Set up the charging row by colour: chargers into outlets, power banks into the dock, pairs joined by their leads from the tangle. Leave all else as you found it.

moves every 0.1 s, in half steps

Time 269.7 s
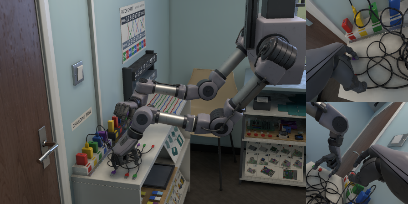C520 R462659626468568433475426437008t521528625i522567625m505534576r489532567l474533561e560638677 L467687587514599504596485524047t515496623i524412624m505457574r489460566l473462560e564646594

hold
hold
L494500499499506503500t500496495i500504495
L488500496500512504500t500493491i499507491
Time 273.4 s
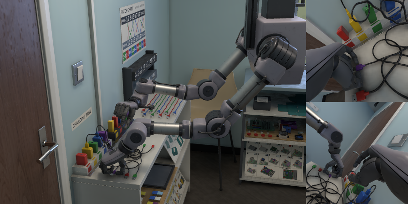C520 R462659626468568433475426437008t521528625i522567625m505534576r489532567l474533561e560638677 L453695580497600500600503492011t516471608i522435610m505456574r489460566l473462560e558643584

Li500505500
Lt500497500i500505500
Li500505500
Lt500503500i500501499
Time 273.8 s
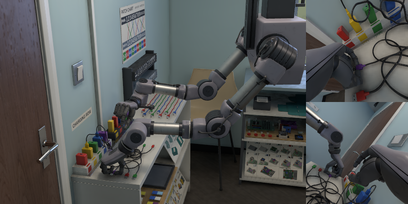C520 R462659626468568433475426437008t521528625i522567625m505534576r489532567l474533561e560638677 L453695580497600500600503492004t516468608i522440610m505456574r489460566l473462560e558643584

Lt500500499i500502498m500500499r500500499l500500499
Lt500498499i500503498m500500497r500500497l500500497
Lt500497499i500504499
Lm500500497r500500497l500500497
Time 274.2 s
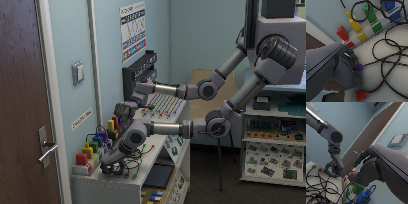C520 R462659627468568433475426437008t521528625i522567625m505534576r489532567l474533561e560638677 L453695580497600500600503492004t516468607i522442609m505456571r489460563l473462557e558643584

Li500504499m500500497r500500497l500500498
Lt501496500m500500497l500500498
Lm500500497r500500497l500500498
L502500499t501495499i500505498m500500497l500499498
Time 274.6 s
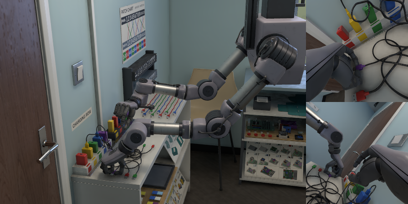C520 R462659626468568433475426437008t521528625i522567625m505534576r489532567l474533561e560638677 L453695580497600500600503492004t516468608i522442610m505456568r489460560l473462554e558643584

L500490500t501494498i500506497m500500497r500499497l500499498
L501480502m500500497l500499498
L500468507503496498500t501493498i500507497r500499498
L501466516508494495500m500499498r500499498l500499499
